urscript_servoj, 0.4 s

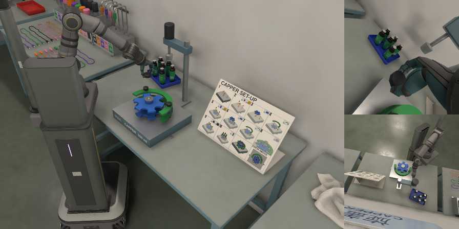R joints 92 8 9 124 51 25 -78, 178 -391 190, 1 0 -100, 66 -75 0, 39, tips 12 13 104, 20 64 105, 6 65 105. Torso joints 586. Base. Camera -1281 -448 1082, 77 -5 -63, -5 -100 1
servoj([1.6081, 0.1417, 0.1618, 2.1673, 0.8939, 0.4354, -1.3573])
rq_move(133)
set_thumb([0.012, 0.013, 0.104])
set_index([0.020, 0.064, 0.105])
set_middle([0.006, 0.065, 0.105])
set_torso([0.586])
set_base([0.000, 0.000, 0.0000])

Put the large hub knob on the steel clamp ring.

servoj([1.7820, 0.1284, -0.0078, 2.1376, 0.9002, 0.5940, -1.5060])
rq_move(179)
set_thumb([0.014, 0.031, 0.101])
set_index([0.019, 0.054, 0.104])
set_middle([0.005, 0.057, 0.103])
set_base([0.000, 0.000, 0.0005])
